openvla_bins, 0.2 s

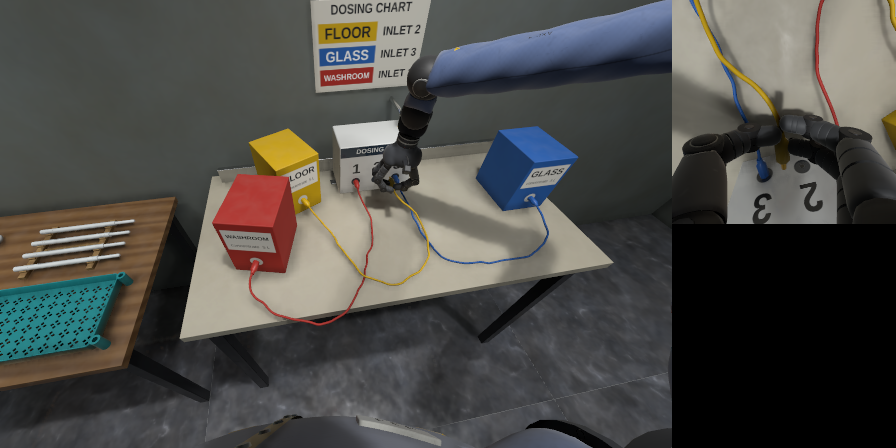R 183 -117 888, -8 62 78, -99 -12 -1, 1, tips 0 -14 158, 15 4 160, -15 15 160. Base. Head 0 48. Camera 686, 0 -66 -75

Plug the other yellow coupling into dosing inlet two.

113 131 151 128 122 123 0 128 128 128 128 128 128 128 128 128 128 128 128 128 128
